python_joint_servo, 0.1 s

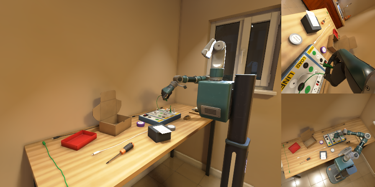R joints 105 63 -98 121 103 -50 -39, 475 -98 201, 37 -1 -93, 2 100 0, 1, tips 17 35 106, 19 57 109, 6 45 63, -10 42 56, -22 42 51. Torso joints 674. Base. Camera -202 918 453, 68 -71 -16, -72 -70 2
arm.servo_j([1.840, 1.096, -1.705, 2.119, 1.791, -0.869, -0.681])
arm.gripper.move(0.001)
arm.move_thumb(0.017, 0.035, 0.106)
arm.move_index(0.019, 0.057, 0.109)
arm.move_middle(0.006, 0.045, 0.063)
arm.move_ring(-0.010, 0.042, 0.056)
arm.move_little(-0.022, 0.042, 0.051)
torso.move(0.674)
base.move(0.000, 0.000, 0.000)

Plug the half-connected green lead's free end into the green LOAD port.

arm.servo_j([1.858, 1.085, -1.723, 2.160, 1.527, -0.796, -0.492])
arm.gripper.move(0.000)
arm.move_thumb(0.018, 0.045, 0.101)
arm.move_index(0.021, 0.046, 0.103)
arm.move_ring(-0.010, 0.043, 0.055)
arm.move_little(-0.021, 0.042, 0.051)
